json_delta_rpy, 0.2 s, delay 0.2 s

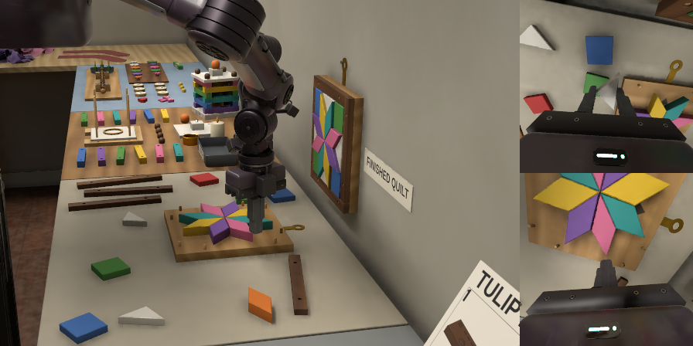R 426 -106 57, 1 0 -100, 92 39 1, 0. L 483 155 73, 0 0 -100, 6 -100 0, 37. Base. Camera 151 -1359 600, 21 92 -32, 98 -22 1

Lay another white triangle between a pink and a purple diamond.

{"right": {"position": {"x": -31.2, "y": 25.1, "z": 1.6}, "rotation": {"roll": 0.1, "pitch": 0.0, "yaw": 0.7}, "grip": 0.49}, "left": {"position": {"x": 0.0, "y": -15.5, "z": 0.1}, "rotation": {"roll": 0.0, "pitch": -0.2, "yaw": 8.0}, "grip": 0.28}}
